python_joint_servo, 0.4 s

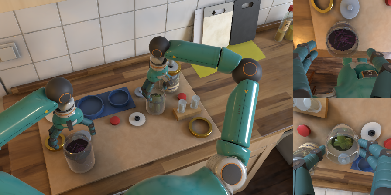R joints 153 70 -102 97 -60 91 129, 511 -178 121, 0 -1 -100, -26 96 -1, 64, tips 0 -41 146, 12 40 147, -12 40 147. L joints 154 80 -81 117 -50 102 -16, 376 175 182, -1 0 -100, 0 -100 0, 105, tips 0 62 146, 12 -61 147, -12 -61 147. Torso joints 326. Base. Camera -185 160 1021, 59 -25 -77, -37 -93 2
right.servo_j([2.678, 1.217, -1.784, 1.685, -1.040, 1.581, 2.246])
right.gripper.move(0.064)
right.move_thumb(0.000, -0.041, 0.146)
right.move_index(0.012, 0.040, 0.147)
right.move_middle(-0.012, 0.040, 0.147)
left.servo_j([2.689, 1.393, -1.409, 2.040, -0.880, 1.779, -0.280])
left.gripper.move(0.105)
left.move_thumb(0.000, 0.062, 0.146)
left.move_index(0.012, -0.061, 0.147)
left.move_middle(-0.012, -0.061, 0.147)
torso.move(0.326)
base.move(0.000, 0.000, 0.000)

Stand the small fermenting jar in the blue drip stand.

right.servo_j([2.682, 1.214, -1.781, 1.678, -1.036, 1.589, 2.245])
right.gripper.move(0.045)
right.move_thumb(0.000, -0.001, 0.133)
right.move_index(0.012, 0.006, 0.138)
right.move_middle(-0.012, 0.007, 0.138)
left.gripper.move(0.106)
